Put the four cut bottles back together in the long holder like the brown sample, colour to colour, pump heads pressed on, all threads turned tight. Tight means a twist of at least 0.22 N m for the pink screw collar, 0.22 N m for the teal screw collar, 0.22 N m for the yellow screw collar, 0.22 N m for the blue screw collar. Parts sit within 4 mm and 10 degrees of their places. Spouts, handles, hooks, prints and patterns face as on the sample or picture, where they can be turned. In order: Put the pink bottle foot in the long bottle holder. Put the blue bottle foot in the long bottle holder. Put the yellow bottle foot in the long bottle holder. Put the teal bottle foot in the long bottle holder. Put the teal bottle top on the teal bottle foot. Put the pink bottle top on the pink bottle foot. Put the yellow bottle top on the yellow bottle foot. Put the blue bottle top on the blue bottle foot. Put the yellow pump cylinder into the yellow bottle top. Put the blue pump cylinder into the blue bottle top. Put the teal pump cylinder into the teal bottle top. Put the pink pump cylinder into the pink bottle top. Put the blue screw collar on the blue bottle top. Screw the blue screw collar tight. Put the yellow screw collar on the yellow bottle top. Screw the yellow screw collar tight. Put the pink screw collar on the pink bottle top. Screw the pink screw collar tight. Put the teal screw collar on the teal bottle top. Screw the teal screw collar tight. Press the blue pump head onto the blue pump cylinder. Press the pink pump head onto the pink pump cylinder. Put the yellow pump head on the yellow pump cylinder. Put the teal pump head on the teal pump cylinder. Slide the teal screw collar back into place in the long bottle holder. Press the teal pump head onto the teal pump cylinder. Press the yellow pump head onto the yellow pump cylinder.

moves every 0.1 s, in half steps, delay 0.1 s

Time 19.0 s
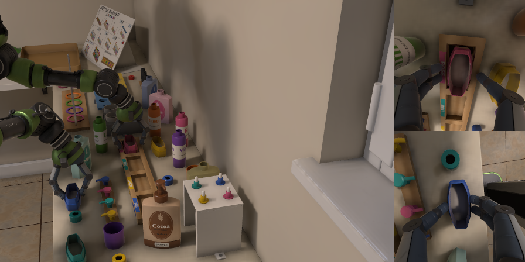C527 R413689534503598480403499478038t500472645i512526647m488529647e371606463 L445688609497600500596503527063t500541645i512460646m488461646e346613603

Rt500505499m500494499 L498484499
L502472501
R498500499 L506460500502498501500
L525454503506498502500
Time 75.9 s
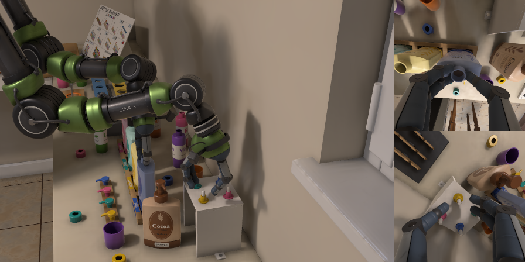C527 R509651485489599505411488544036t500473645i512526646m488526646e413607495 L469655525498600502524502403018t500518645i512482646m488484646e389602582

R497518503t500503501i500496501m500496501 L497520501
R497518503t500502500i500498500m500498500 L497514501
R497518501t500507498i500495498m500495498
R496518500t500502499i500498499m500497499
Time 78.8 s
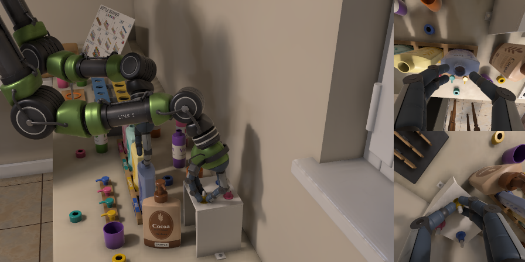C527 R508658485489599506411488543004t500486644i512506646m488507646e412607495 L469652526499600502525502403037t500527645i512474646m488474646e389602582

R497484501 L497446608500480500500
R497462501 L497458627498476499500
R497428501 L496468635498474499500
R497398501 L494476639500474500500
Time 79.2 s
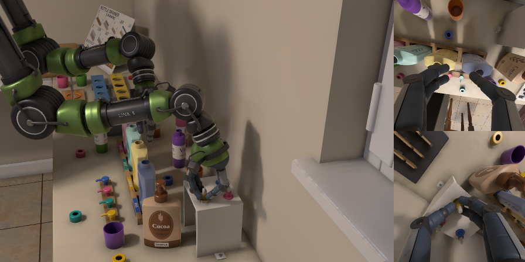C527 R508654485489599506411488543004t500486644i512506646m488507646e412607495 L469643544499600501536501407037t500527645i512474646m488474646e385605589

R497376501 L494478639500476500500
R497364501 L496480640501476498500
R496360505 L497480638501476498500
R491360512500498500500 L497482638501476498500
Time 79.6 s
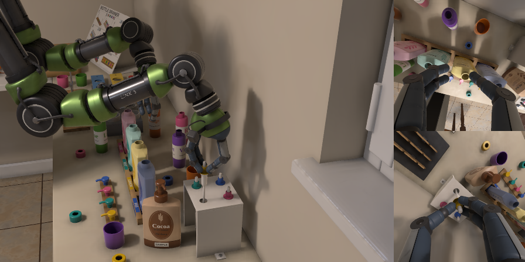C527 R508634485490599506411488543004t500486644i512506646m488507646e416606495 L468639567499600500550500413037t500527645i512474646m488474646e379608597

R475374533499494502500 L496484633500476500500
R456394560499492502500 L496488629500478500500
R435424587499490502500 L496496612500482500500
R424452604500488500500 L496504588501486498500
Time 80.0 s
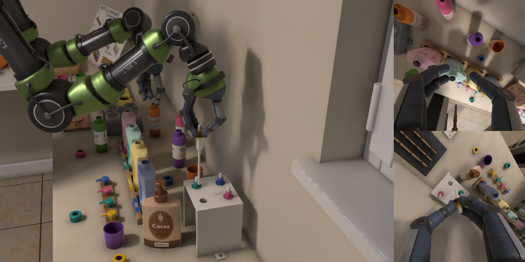C527 R503612493489599505409488540004t500486644i512506646m488507646e421603497 L468637592500600499562500422037t500527645i512474646m488474646e375609604

R417476612500488500500 L495508558
R415490615502488501500
R415498615501488503500 L496502509502498501500
R416502614501488503500
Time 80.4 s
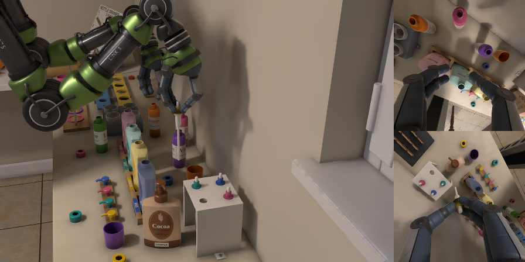C527 R489609513489599504406489533004t500486644i512506646m488507646e413607503 L468638600500600499565499424037t500527645i512474646m488474646e374609605

R418502614499488502500
R416502614502488501500
R415502615502488501500
R415502615502488501500
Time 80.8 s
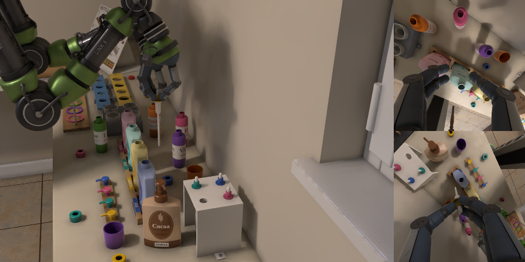C527 R477609530489599503404488527004t500486644i512506646m488507646e407608507 L468638600500600500565500424037t500527645i512474646m488474646e374609605

R421508611500488500500 L498498499
R429518603500488500500
R446532580
R467546552
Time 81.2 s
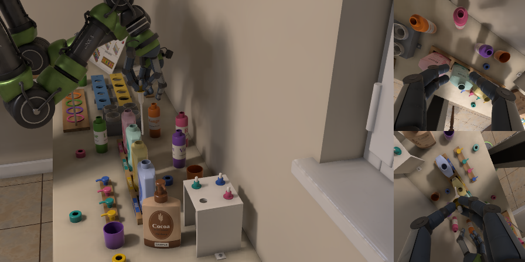C527 R463612551489599502403489520004t500486644i512506646m488507646e399610512 L468638600500600500565500424037t500527645i512474646m488474646e375609605

R486542525501498503500
R496526509
hold
R498502499
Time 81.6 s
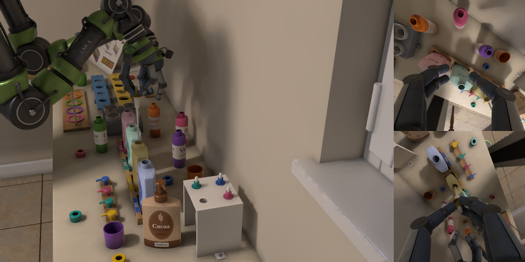C527 R461618554488599502403488519004t500486644i512506646m488507646e397610511 L468638600500600500565500424037t500527645i512474646m488474646e375609605

hold
hold
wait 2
R500500496t500506498m500495498 L497498497
hold
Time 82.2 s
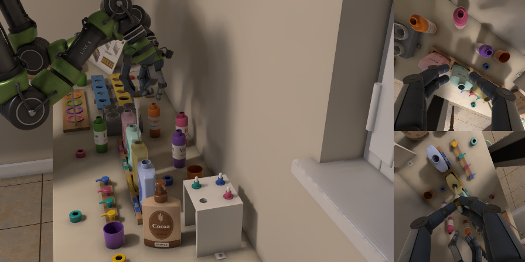C527 R461618554488599502403488519004t500486644i512506646m488507646e397610511 L468638600500600500565500424037t500527645i512474646m488474646e375609605

hold
hold
R496500499 L498500499
R496510499501500498500
R496522500
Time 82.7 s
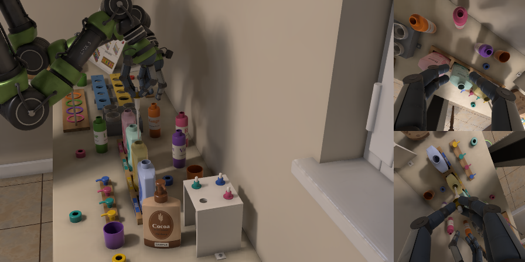C527 R461618554488599502403488519004t500486644i512506646m488507646e397610510 L468638599500600500565500424037t500527645i512474646m488474646e375609605

R496536500
R496546499
R498562499
R498578499
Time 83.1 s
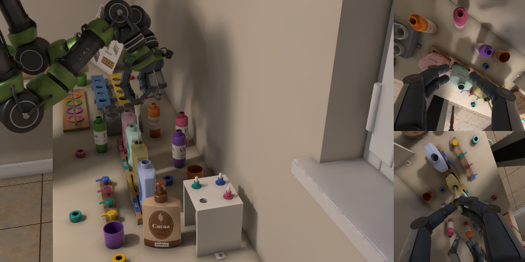C527 R461626554488599502403488519004t500486644i512506646m488507646e393611507 L468638599500600500565500424037t500527645i512474646m488474646e375609605

R498590499
R496598499 L498498499
R496592499
R498584499501500498500
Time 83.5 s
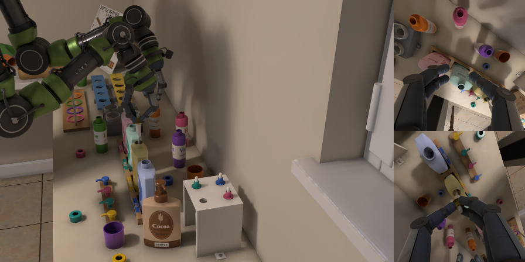C527 R461640554488599502403488519004t500486644i512506646m488507646e389612504 L468638599500600500565500424037t500527645i512474646m488474646e375609605

R498566499
R498552499
R498540499
R496530499
